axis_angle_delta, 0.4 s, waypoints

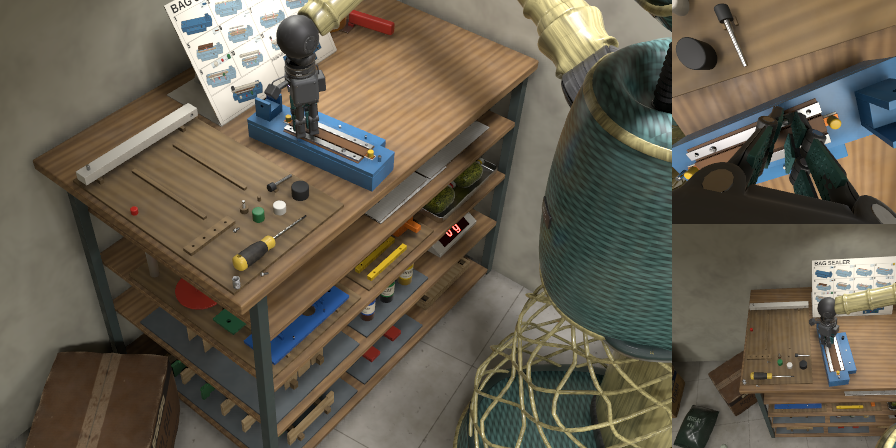R 644 -396 81, -5 -2 -100, 27 -96 0, 14. Base. Camera 601 1130 1276, -1 -71 -70, -100 1 0

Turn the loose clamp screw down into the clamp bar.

position: -0.1 0.0 0.0; rotation: 0.05 -0.08 -1.00 1.0; gripper: 0.0
base: 0.0 0.0 0.0
